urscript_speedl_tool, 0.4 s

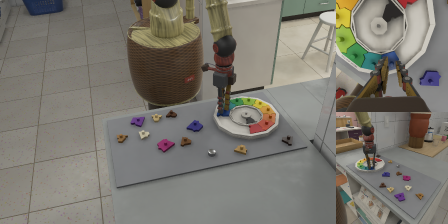R 174 870 1162, 1 100 -1, -52 0 -85, 19. Base. Camera 922, -3 60 80, 100 6 0

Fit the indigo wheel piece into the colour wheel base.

speedl(in_tool([-0.001, 0.000, -0.008, 0.00, 0.00, 0.00]), a=5)
rq_move(213)
set_base([0.000, 0.000, 0.000])
